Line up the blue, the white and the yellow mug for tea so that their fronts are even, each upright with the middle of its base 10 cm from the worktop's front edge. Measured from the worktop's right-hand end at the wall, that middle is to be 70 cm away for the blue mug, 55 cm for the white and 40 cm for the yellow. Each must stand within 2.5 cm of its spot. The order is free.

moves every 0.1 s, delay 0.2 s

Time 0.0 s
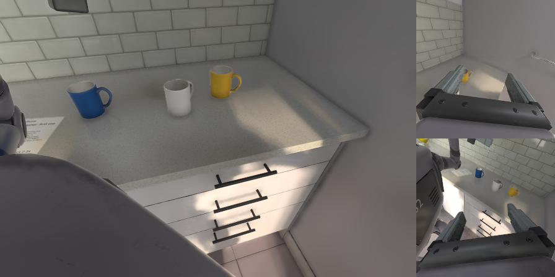C541 R554526271433537564552462576094e612572216 L475505339571518568569501427094e399556316

hold
L501504506499500501500
L503509516498500502500
L507517528496501505500
L509523537495502507500
L510527543493502509500
L511529544492502510500
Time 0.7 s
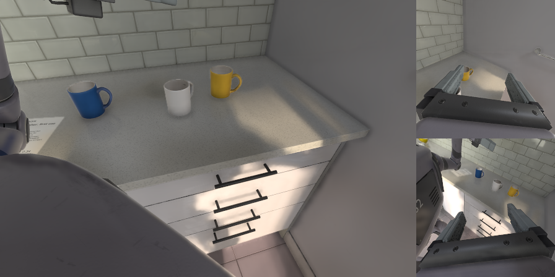C541 R554526270433537564552462576094e612572216 L477511350571526565568501426094e400559316

L511530544492502511500
L511530544491502511500e513491512
L512531544491502512500
L513531543490503512500
L513532542490502513500
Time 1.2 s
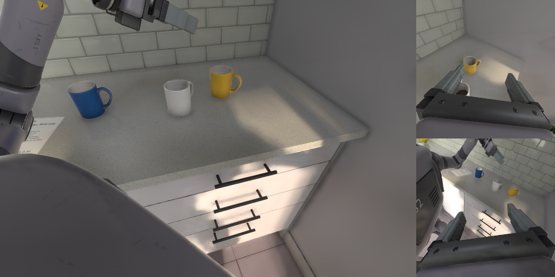C541 R554526270433537564552462576094e612572216 L481525371567547558565501424094e401555318

L513532540491502513500
L515533539492502512500
L515534538492502511500
L516535536492502510500
L517535532493502509500
